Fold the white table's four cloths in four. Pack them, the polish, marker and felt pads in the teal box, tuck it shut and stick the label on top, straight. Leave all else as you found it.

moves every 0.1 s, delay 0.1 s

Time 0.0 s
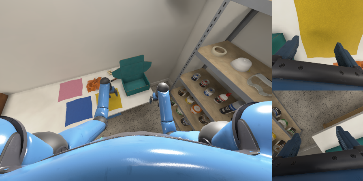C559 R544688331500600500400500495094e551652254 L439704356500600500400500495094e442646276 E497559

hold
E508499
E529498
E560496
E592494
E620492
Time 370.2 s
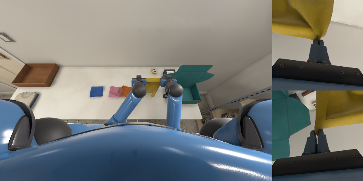C563 R552644350501561579400500501009e553651236 L504644350501562579400500501002e455650256 E500563

hold
hold
hold
hold
hold
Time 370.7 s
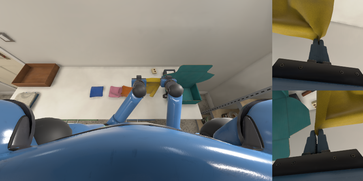C563 R552644350501562579400500501009e553651236 L504644350501562579400500501002e455650256 E500563

hold
hold
hold
hold
hold
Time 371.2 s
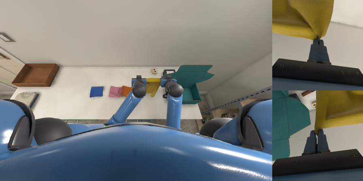C563 R552644350501562579400500501009e553651236 L504644350501562579400500501002e455650256 E500563

hold
hold
hold
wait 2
R500500500 L499500501
R498500501 L498500501 B499499500
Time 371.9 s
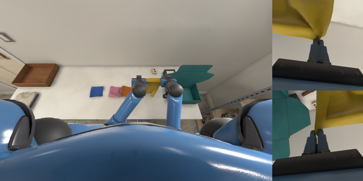C563 R552644350501562579400500501009e553651236 L504644350501562579400500501002e455650256 E500563

R497500502 L496500502 B498497500
R496499502 L495499502 B497495500
R495499503 L494499502 B497494500
R494500504 L493500503 B496493500
R492500504 L492500505 B495491500
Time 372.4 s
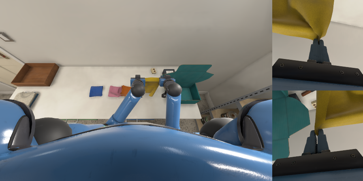C563 R550643351501561579400500501009e553651238 L502644351501562579400500501002e455650256 E500563

R491500505 L490500506 B494490500
R490500506 L489499506 B494490500
R489500506 L488499505 B494489500
R488499506 L487500506 B494488500
R487499507 L487500507 B493487500
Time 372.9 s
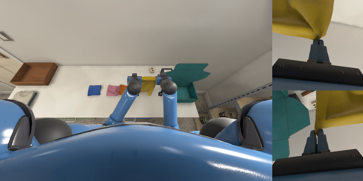C563 R544644354501561579400500501009e553651242 L497644355501562579400501501002e453650256 E500563

R487500507 L486500508 B492486500
R487500507 L486499507 B492486500
R487500507 L486499506 B492486500
R486500507 L485500507 B492486500
R486500508 L485500508 B492486500
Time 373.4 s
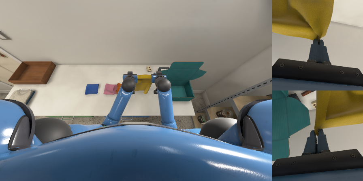C563 R537644358501561579400500501009e552651247 L489644359501562579400500501002e451650256 E500563

R486499508 L486500508 B493486501
R487500507 L487500507 B493487501
R488500507 L487500507 B493487500
R488500507 L487499507 B493488499
R489499506 L488499506 B494488500
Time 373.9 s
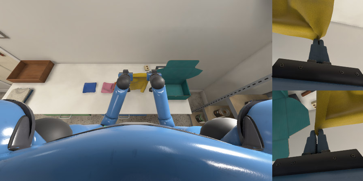C563 R529644363501562579400500501009e550651252 L482644363501562579400500501002e450650256 E500563

R490499505 L489500505 B494489500
R491500505 L490500505 B495491500
R492500505 L491500505 B495492500
R492499504 L492500504 B496493500
R494500503 L493500503 B497494500
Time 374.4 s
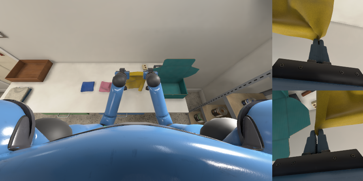C563 R524644366501561579400500501009e548650257 L476644366501562579400500501002e449650258 E500563

R496500502 L495499502 B498496500
R497499502 B498497500
L498500501
hold
hold
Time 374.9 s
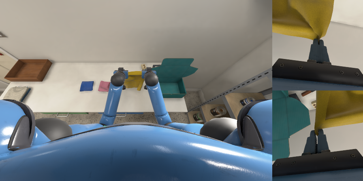C563 R522644367501561579400500501009e547650258 L474644367501562579400500501002e449650258 E500563

hold
hold
hold
hold
hold
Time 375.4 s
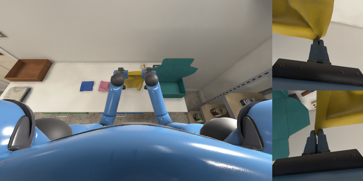C563 R522644367501561579400500501009e547650258 L474644367501562579400500501002e449650258 E500563

R502501487497500500500 L502501487497500500500
R504502475494500500500 L503502475493500500500
R504502470492500500500 L504502470492500500500
R505503470492500500500 L504501469492500501500
R505503470492500500500 L503502470492500501500
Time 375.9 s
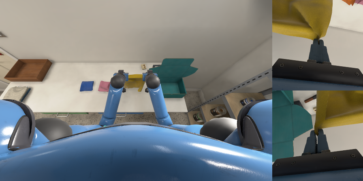C563 R523644358500567574400500501009e549651255 L475645359501567574400501501002e449651255 E500563

R504503471492500500500 L502503471492500500500
R502503471493500499500 L502503470493500500500
R502503469493500499500 L502502469494500501500
R502503466494500500500 L501502466494500501500
R503503465494500500500 L501503465494500500500
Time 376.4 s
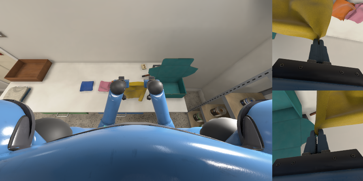C563 R524646342500577564400500500009e551651248 L477646342501576565400500501002e447651249 E500563

R503502467494501499500 L502503467494500500500
R502503471494501499500 L501503471493500501500
R501504479494500500500 L500504479493500501500
R500505487494500500500 L500505486494500500500
R501506494 L500506493
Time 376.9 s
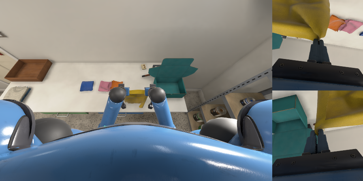C563 R525648326500583556400500501009e555651241 L477647327500583556400500501002e443651244 E500563

R501508499 L500508499
R501510501 L500510502
R500512502 L500512502
R500514504 L500514503
R500515505 L500516505
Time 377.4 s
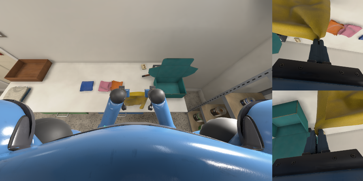C563 R525653325501585553400500501009e557651238 L477652325501585553400500501002e441651241 E500563

R500516506499500500500 L499516507
R501517509 L499517509499500500500
R501517512 L500517512
R500518515 L500518515
R500519520499500500500 L499519519
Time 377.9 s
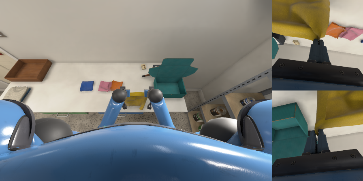C563 R525662329500585552400500501009e557651237 L477662330501585552400501501002e441651240 E500563

R501521523 L500521522499500501500
R500522526 L500522526
R500523529 L500523529499501500500
R501524531499500500500 L499524532
R500524533 L499525534
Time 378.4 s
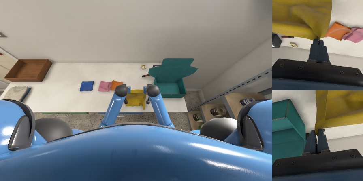C563 R525674342500586551400500501009e554651243 L477674342500586551400500501002e444651245 E500563

R500525536 L500526536500500500500
R500525535500500499500 L500524534499500500500
R501515522 L500514522
R501504508 L500504508
hold
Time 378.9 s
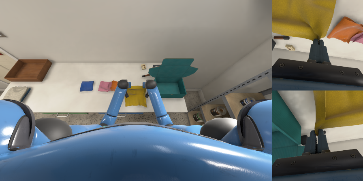C563 R525687358500587550400500501009e549651254 L478687359501587549400501501002e449650256 E500563

R500498498
R500499499500500500500
hold
hold
hold
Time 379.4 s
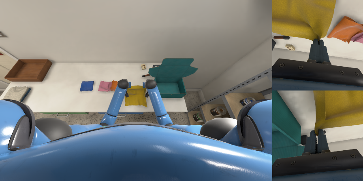C563 R525686359500587550400500501009e549651255 L478686360501587550400500501002e449650257 E500563

hold
R500509508499500500500 L500510508
R500519517 L499520517499500501500
R500523521498500500500 L499524521498500500500
R501523521 L500523522498500500500
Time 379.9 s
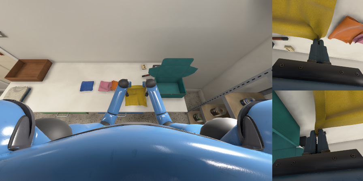C563 R525691363500587549400500501009e549650259 L478691364500587549400500501002e450650261 E500563

R501521520498500499500 L500521520498500500500
R501519517 L500519517498500500500
R500517515499500500500 L499517515
R500516515498500500500 L500516514499500500500
R500515514 L500515514498500500500
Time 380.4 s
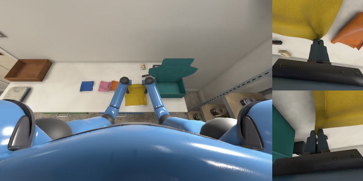C563 R525702373500589546400500501009e546648269 L478702373501589546400500501002e453648270 E500563

R500514513498500500500 L499514514497501501500
R501512512498500500500 L499512512497501501500
R501511511497500500500 L500511511497500500500
R500510510497500500500 L500510510497500500500
R500509509497500499500 L500509509497500500500
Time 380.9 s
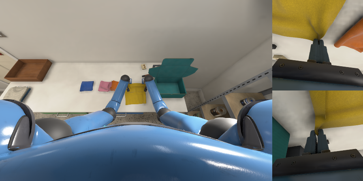C563 R526710380500591542400499501009e544644279 L478710381500591542400500501002e455644280 E500563

R500508508497500499500 L500509508497500500500
R500507508496500500500 L500508507497500500500
R501507507496500500500 L500506507496500500500
R501505505497500500500 L499505506
L499502503498500500500
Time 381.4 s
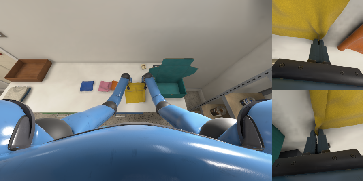C563 R526715385500593536400500501009e543640289 L478715385501593536400500501002e457639290 E500563

R500500501
hold
hold
L500500500
hold
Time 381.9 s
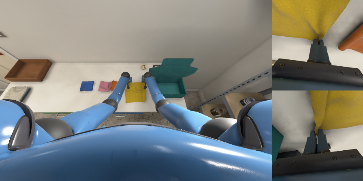C563 R525715386500594535400500501009e542639291 L478715386501594534400501501002e457638292 E500563

L500500500500500501510
L499500500500500501507
R501500500500500500510 L498500500500501500513
R502500500500500500508
R501500500500500500516 L498499500500500500510
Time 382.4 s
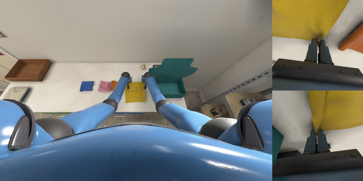C563 R526715386500594534400500501009e542639291 L477715386500594534400500501012e457638292 E500563

hold
R500499500500500499512 L498499499500500500515
R499495499 L498496499
R498491498500500500500 L498492500499500500500
R498488496 L499489500498500500500
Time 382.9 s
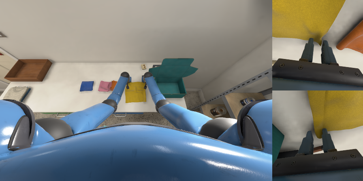C563 R526715386501594534400500501026e542639290 L476715386500594534400500501024e456638291 E500563

R497485495500499500508 L499487500497501500504
R495487493498494499500 L499487498497507502500
R494490491497488497507 L499489496497513504500
R492490488497485495500 L500491492496516504500
R490491485496485495506 L500491490496518504504
